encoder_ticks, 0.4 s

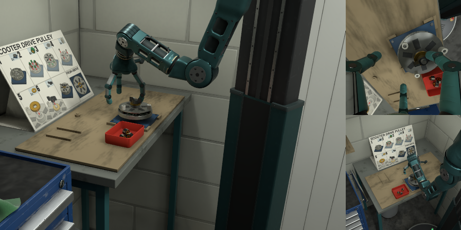R joints 64 11 104 -29 -87 -136, 202 -385 99, 0 -1 -100, 40 91 0, 110, tips 0 -63 152, 56 32 153, -54 31 153. Torso joints 845. Base. Camera 1057 730 594, -66 -66 -37, -72 69 6
2782,2172,3233,1713,1064,496,110,0,-63,152,56,32,153,-54,31,153,845,0,0,2048

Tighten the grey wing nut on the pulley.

2796,2158,3250,1722,1064,485,98,0,-53,152,50,29,153,-47,27,153,845,0,0,2049
